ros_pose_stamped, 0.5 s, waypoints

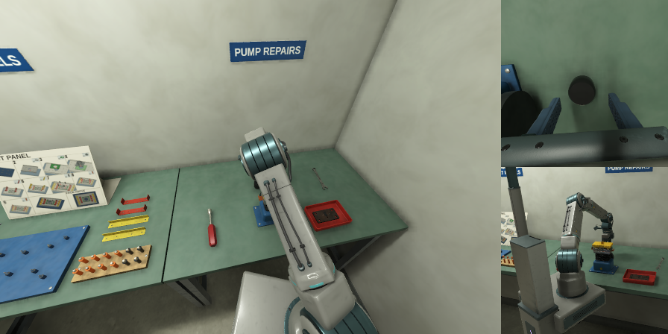R 618 239 75, -1 -1 -100, 93 37 -1, 70. Base. Head 11 43. Camera 5 166 724, 72 14 -68, 19 -98 0
pose: {position: {x: 0.6179, y: 0.2395, z: 0.0749}, orientation: {x: 0.560, y: 0.828, z: -0.008, w: 0.001}}
gripper: {position: 0.0695}
base: {forward: 0.0000, left: 0.0000, turn_left: 0.000}
head: {pan: 0.189, tilt: 0.751}

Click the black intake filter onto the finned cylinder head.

pose: {position: {x: 0.6131, y: 0.2390, z: 0.0263}, orientation: {x: 0.560, y: 0.828, z: -0.006, w: 0.002}}
base: {forward: 0.0001, left: 0.0000, turn_left: 0.000}
head: {pan: 0.187, tilt: 0.751}
